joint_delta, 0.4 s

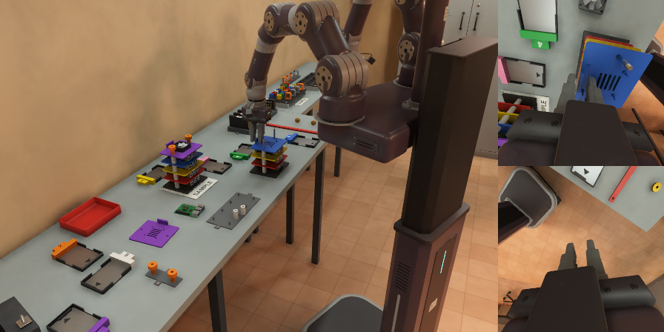R joints 18 20 34 102 0 24 -78, 391 -294 1067, 0 0 -100, 87 -50 0, 21. L joints -13 44 40 65 -1 31 -55, 492 91 971, 0 1 -100, -93 -36 0, 21. Torso joints 887. Base. Camera -554 1022 1604, 67 -57 -47, -66 -75 -4

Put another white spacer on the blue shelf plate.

L500487499508500506500499
